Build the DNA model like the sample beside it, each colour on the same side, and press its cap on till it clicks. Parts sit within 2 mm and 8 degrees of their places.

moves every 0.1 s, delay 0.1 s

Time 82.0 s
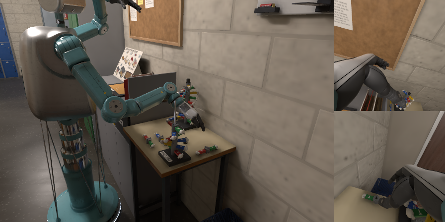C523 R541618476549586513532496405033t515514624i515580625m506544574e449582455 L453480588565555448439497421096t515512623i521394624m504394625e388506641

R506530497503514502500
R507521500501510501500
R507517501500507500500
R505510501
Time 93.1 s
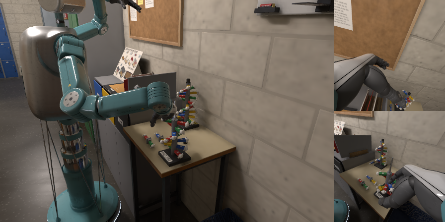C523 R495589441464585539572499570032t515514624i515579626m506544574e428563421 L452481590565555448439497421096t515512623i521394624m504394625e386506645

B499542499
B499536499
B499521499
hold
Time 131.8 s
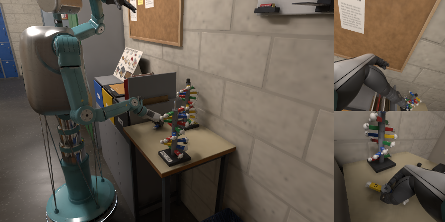C523 R491643546525582551589500455014t515524625i515563626m506543574e405599481 L443481605565555447439497421096t515512623i521394624m504394625e378506658

R500498499t500508498i501492497m500500497
R500489499t500510498i501491498e503498495
R501477497i501492498m500500497e505497491
R503463492t501509498m500500497e507496487
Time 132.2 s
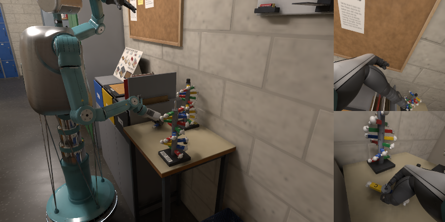C523 R491638545525582551589500455014t515525624i515563626m506544571e406599479 L443481605565555447439497421096t515512623i521394624m504394625e378506658

R504453486500499500500e510494482
R505450479500497500500m500500497e513491475
R505452474500495500500e515488470
R507455470500495500500m500500497e515484467
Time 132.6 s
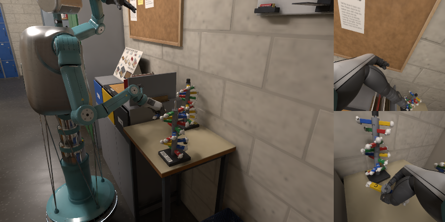C523 R493618537524582552591500459014t515524624i515563626m506544568e411595469 L443481605565555447439497421096t515512623i521394624m504394625e378506658

R508457468500495500500e515480466
R509459464500495500500e514477464
R509461462500495500500m500501498e511475463
R509464460500495500500e508472463
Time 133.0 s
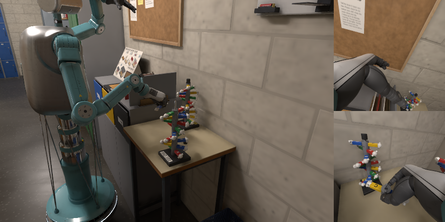C523 R497600522520582554594500465014t515524624i515563626m507544566e416586454 L443481605565555447439497421096t515512623i521394624m504394625e378506658

R510465459500495500500
R510467458500495500500
R510468457500495500500
R510470455500495500500
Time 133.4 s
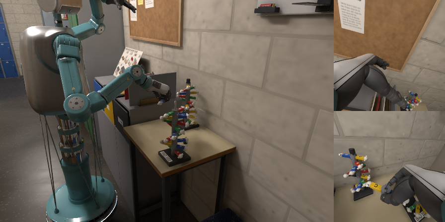C523 R501585504516582555596500473014t515524624i515563626m507545565e417573440 L443481605565555447439497421096t515512623i521394624m504394625e378506658

R510471454500495500500
R511473453500495500500
R511475452500496500500
R511478451500496500500
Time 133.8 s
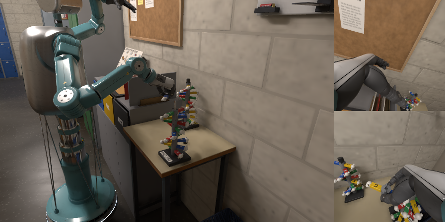C523 R505574484512582556598500480014t515524624i515563626m507545564e415566433 L443481605565555447439497421096t515512623i521394624m504394625e378506658

R511482451500495500500
R511486454500496500500
R509491460500497500500
R507496468
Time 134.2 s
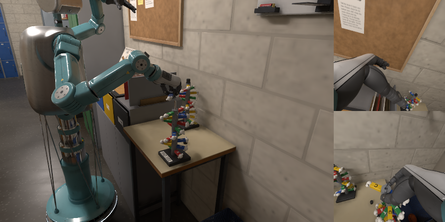C523 R510567464508581557599500486014t515524624i515563626m507545564e417562431 L443481605565555447439497421096t515512623i521394624m504394625e378506658

R505500477
R503501487499500500500
R501501496
hold
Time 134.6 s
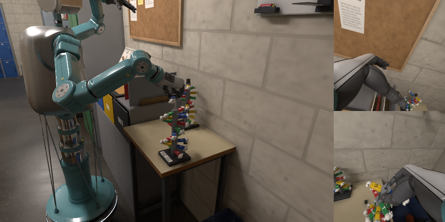C523 R511567458508582557599500486014t515524624i515563626m507545564e418561431 L443481605565555447439497421096t515512623i521394624m504394625e378506658

hold
R502502508499499500500
R504503515499498500500
R504503515500498500500
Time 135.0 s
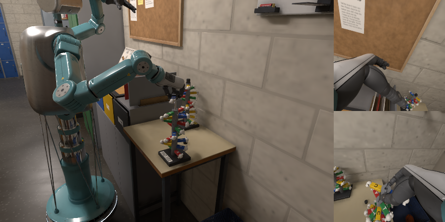C523 R512568461507582556599500488014t515524624i515563626m507545564e419560431 L443481605565555447439497421096t515512623i521394624m504394625e378506658

R503503511500498500500
R501504506
R500506502
R500507500
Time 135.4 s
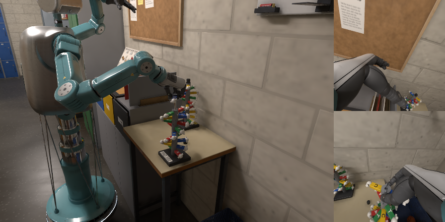C523 R512570464506582556599500490014t515524624i515563626m507545564e419560432 L443481605565555447439497421096t515512623i521394624m504394625e378506658

R500508499
R500508499
R500509500
R500512500
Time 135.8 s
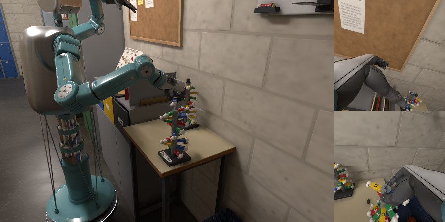C523 R512574464506582556599500490014t515524624i515563626m507545564e418562432 L443481605565555447439497421096t515512623i521394624m504394625e378506658

R500515500
R500515500
R500513500
R500511500
